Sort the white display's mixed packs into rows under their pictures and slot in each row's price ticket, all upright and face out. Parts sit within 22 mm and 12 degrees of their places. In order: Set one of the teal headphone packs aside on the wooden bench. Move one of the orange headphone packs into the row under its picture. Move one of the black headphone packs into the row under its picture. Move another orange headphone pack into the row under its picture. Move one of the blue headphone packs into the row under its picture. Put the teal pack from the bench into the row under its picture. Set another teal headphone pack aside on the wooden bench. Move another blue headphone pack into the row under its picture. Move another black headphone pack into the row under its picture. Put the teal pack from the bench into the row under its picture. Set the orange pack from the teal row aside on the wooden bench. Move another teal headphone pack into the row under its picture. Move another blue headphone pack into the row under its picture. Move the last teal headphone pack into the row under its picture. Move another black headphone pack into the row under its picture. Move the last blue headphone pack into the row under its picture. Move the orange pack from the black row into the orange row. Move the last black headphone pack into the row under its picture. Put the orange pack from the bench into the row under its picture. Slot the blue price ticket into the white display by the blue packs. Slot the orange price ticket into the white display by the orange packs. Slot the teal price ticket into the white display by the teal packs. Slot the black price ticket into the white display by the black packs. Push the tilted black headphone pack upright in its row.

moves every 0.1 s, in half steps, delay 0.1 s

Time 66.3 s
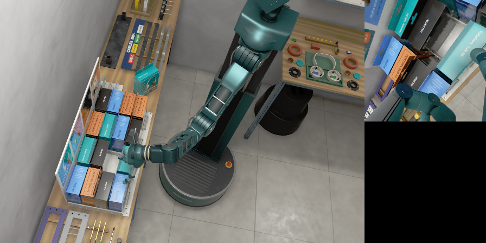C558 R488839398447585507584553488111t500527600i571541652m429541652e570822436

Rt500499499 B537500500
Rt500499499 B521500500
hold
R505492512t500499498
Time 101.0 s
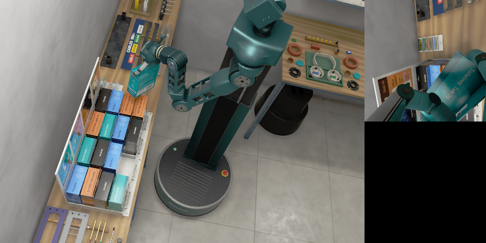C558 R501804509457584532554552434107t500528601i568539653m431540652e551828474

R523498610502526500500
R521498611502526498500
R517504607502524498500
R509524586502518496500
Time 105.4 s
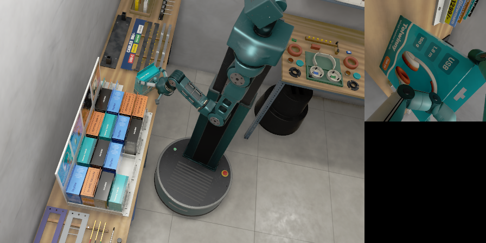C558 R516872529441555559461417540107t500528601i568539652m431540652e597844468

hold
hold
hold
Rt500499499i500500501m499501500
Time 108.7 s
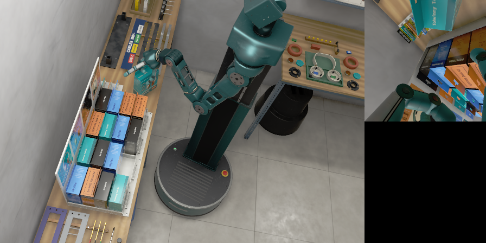C558 R496840517440579491529511405111t500527599i571541653m429541652e578840480

R500494496582454471500t500500501
R499482506578460471500
R495476506570464474500t500501502
R483484467545470486500
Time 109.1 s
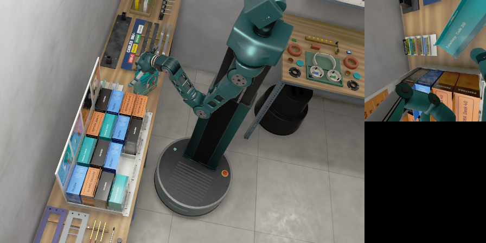C558 R496839517454587519559546434111t500527600i571541653m429541652e579841475

R474496424516476497500
R470504398502478500500t500499499
R469506394498478500500t500499499
R469506394498478500500
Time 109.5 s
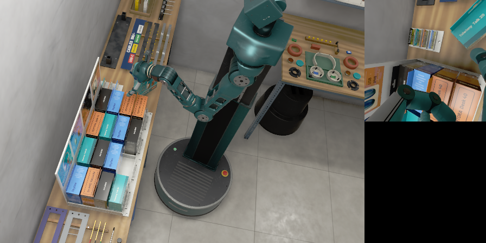C558 R491837505455585528573553457112t500528601i571541653m429541652e579841471

R469504396498478500500t500499498
R469504396500478500500
R469504396500478500500t500500499
R469506394498478500500
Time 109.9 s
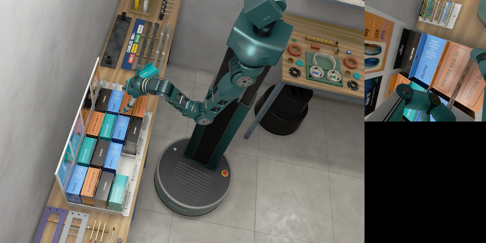C558 R484839480451585519579553470111t500526599i571541653m429541652e578841466

R469504396498478500500
R472506400498478500500t500501501
R474508410498480500500
R483518435498486500500t500501502
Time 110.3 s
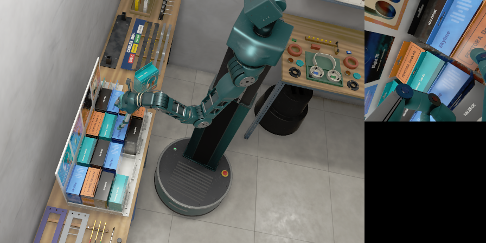C558 R477840458449585511583553483111t500527600i571541653m429541652e574840461

R491526465500492500500t500501502
R497520486t500500501
Rt500499499
Rt500499500
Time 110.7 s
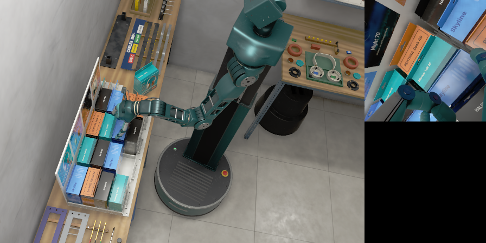C558 R475844451448585509584553487112t500528602i571541653m429541652e574839459

Rt500499499
R500502500t500499499
R500512500
R502522502t500500499
R502534502
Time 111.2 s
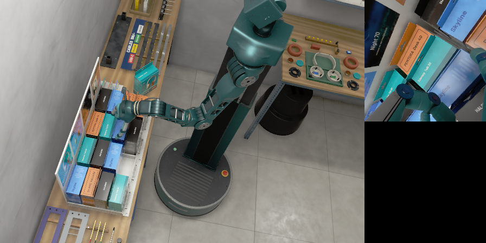C558 R475845451448585508584553487111t500526600i571541653m429541652e574840459

R500538502
R500536500t500501501
R500526500
R500516502498498500500t500501502
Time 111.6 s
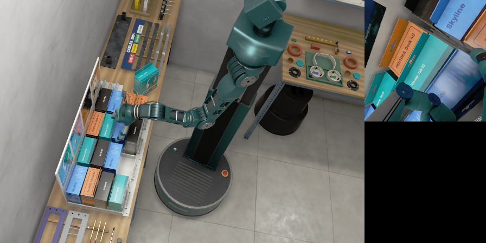C558 R476851451448585509584553487111t500527599i571541653m429541652e578841460

R500506506
R501504508500500500500i501501499
R500502504t500499499
R500500500t500499499i503502498
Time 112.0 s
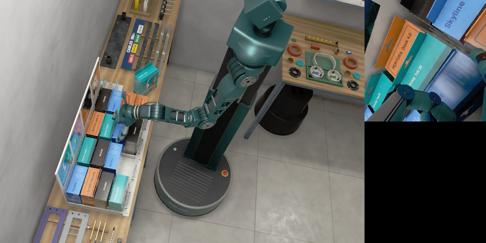C558 R476854452448585508584553487111t500528602i570540653m429541652e579841461

R500500496i505503498
R500504498t500499499i504502499
R500510500t500499498i502501500
R500516502t500500499i500500501
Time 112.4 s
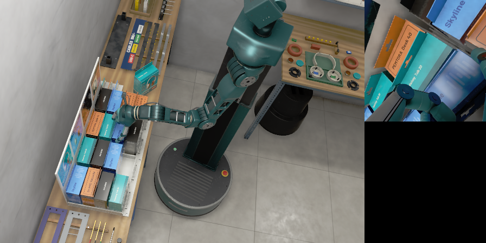C558 R476854451448585508584553487112t500527600i572542652m429541652e579841461

R500516500i500500501
hold
Rt500501501
Ri501500499
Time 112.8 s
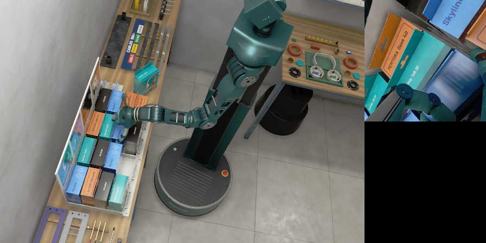C558 R476857451448585508584553487111t500527599i571541653m429541652e580841461

Rt500501501i503502497
Rt500501502m502499500
Rt500500501
Rt500499499i503502497
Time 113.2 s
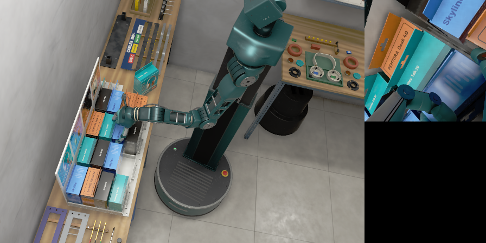C558 R476857451448585508584553487112t500528601i572541652m429541652e580841461

Rt500499500i502501498m502499500
Rt500499499i500500499
Rt500499499i495497501m502499500
Ri491495503m503498500
Rt500500499i491495503
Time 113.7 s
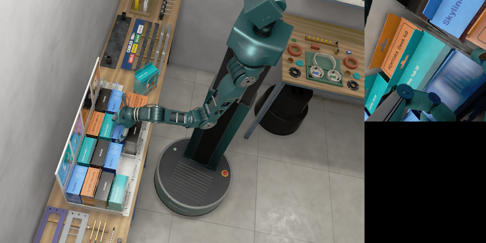C558 R476857451448585508584553487109t500527600i571541651m431540652e580841461

Ri491495503m505497501
Ri491495502m508496502
Rt500500501i491495503m509495503
hold
Rt500501502m509495503
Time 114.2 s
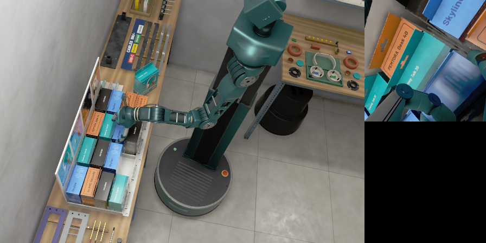C558 R476857451448585508584553487106t500527600i567539652m430540651e580841461

R500496500m509495503
R500482500
R500462500
R500434500
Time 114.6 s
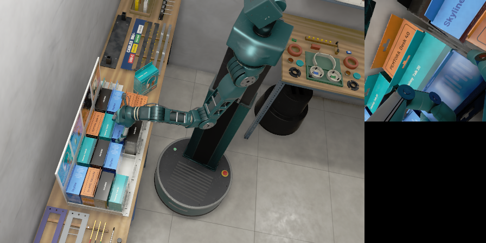C558 R476854452448585508584553487107t500528601i567539653m431540652e579841461

R500412500
R500398502
R500394502
R500396502498500500500
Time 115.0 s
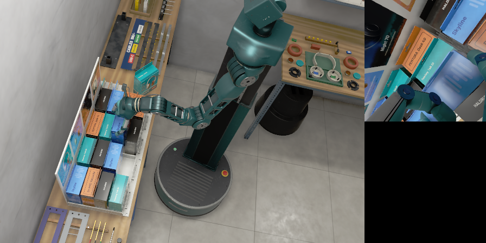C558 R476836452447585508584553487107t500528601i567539653m431540652e572839459

R500400504496500500500
R503406516490500501500
R506410522484500501500
R510418503486500501500
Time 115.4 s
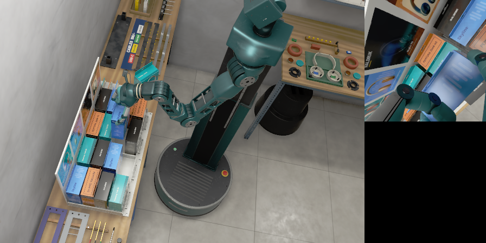C558 R476815454447584504583553485107t500528601i567539653m431540652e558832456

R514432471492500501500
R516462430502500498500
R520490400510500497500
R525502386510500499500
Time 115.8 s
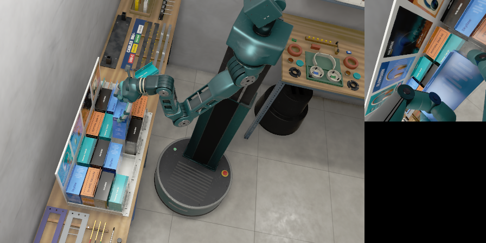C558 R479804445447585501583552483107t500528601i567539653m431540652e549826452

R527502387508500499500
R528500397
R525502410
R519514436
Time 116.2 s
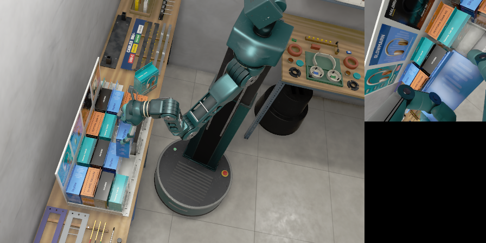C558 R484805422447585505584553486107t500528601i567539653m431540652e554824436

R511522463498498498500
R505518484
hold
hold
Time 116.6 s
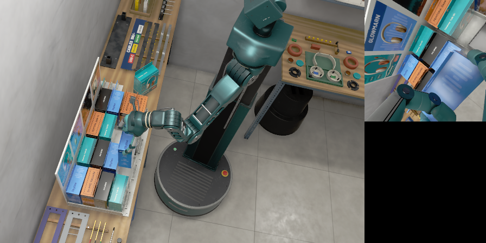C558 R486808415448585504584552486107t500528601i567539653m431540652e558825432

R500498502500500500500
R500500502
R498512498504502500500
R494526497506504500500
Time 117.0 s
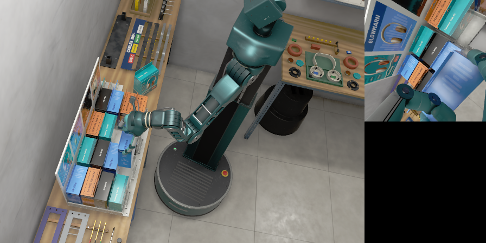C558 R486809415447585505584553486107t500528601i567539653m431540652e558825432

R496544496506502500500
R498558498
R500570498
R498576500
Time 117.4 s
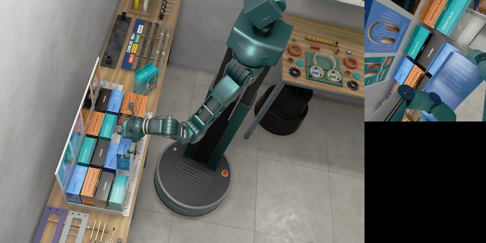C558 R485819415448585508584553486107t500528601i567539653m431540652e562828435

R496586500
R496594502
R498598502
R498594500
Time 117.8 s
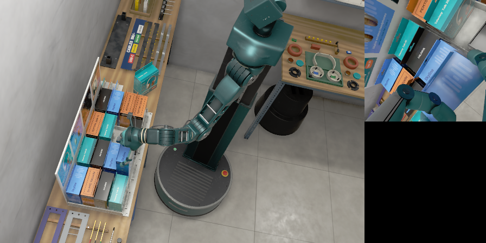C558 R484838415448585508584553486107t500528601i567539653m431540652e570835442

R500580500
R502562500
R502546500
R500532500
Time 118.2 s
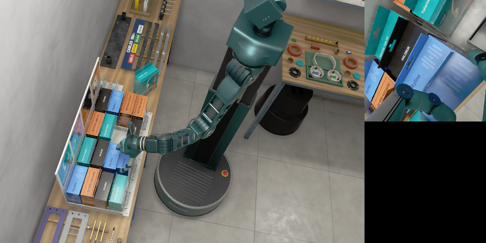C558 R484853415448585508584553486107t500528601i567539653m431540652e576838447

R500516500
hold
hold
hold
Rt500499499i501500501m499501500
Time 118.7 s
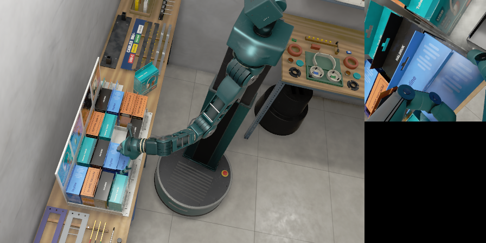C558 R484857415448585508584553486107t500528601i567539653m431540652e577838448

Ri499499502m499500501
Rt500499499i498499502m500500501
Ri498499502
Ri501500501m502499502
Ri503502500m503498502
hold
Rt500501501i503502498m500500499
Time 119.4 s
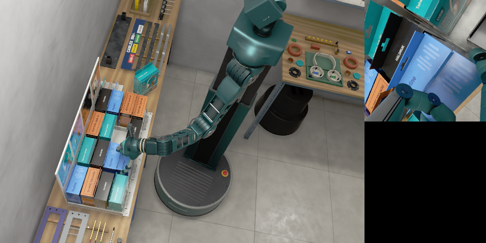C558 R484857415448585508584553486110t500527600i571541654m429541653e577839448

Rt500501502i503502498m497502498
Rt500501501m497502497
Rt500499499i503502498m499501499
R500500500t500499499i503502497m501499500
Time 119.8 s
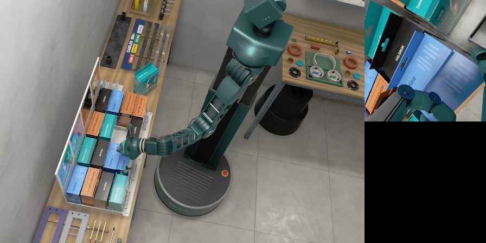C558 R484857415448585508584553486114t500528602i572542653m427542651e577839448

R500498500m502499501
R500482502t500499498i501501498m502499501
R500462500i498499501
R498436498t500500499i495497503
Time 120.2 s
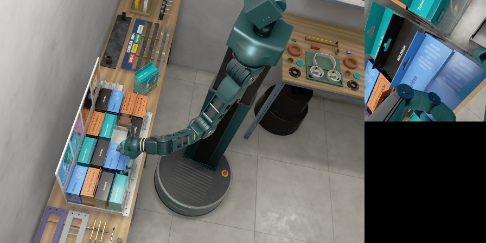C558 R484855415448585508584553486112t500526600i573542651m429541652e577838447

R493420489i497498502
R477432460
R460460431502502500500t500501501i501500500m500500501
R449484412
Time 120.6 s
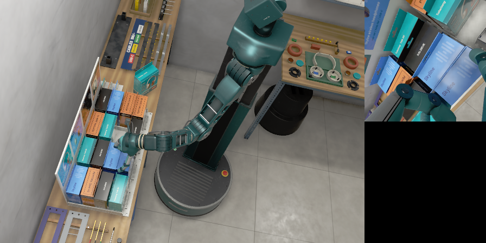C558 R481841409448585508584553486110t500527599i570540653m429541652e570835442

R446496406t500501502i501501500
R448498410t500501502
R453500418t500500501
R460506433t500499499
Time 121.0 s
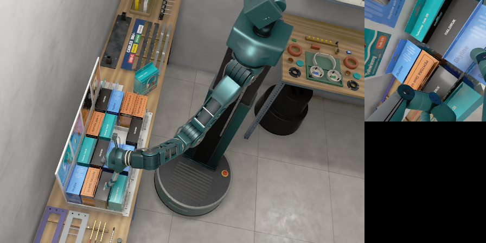C558 R470840390448585510584553486112t500528602i571541653m429541653e560824428

R472518450t500499500
R483536469498500500500t500499499
R491548485t500499499
R498554496t500500498
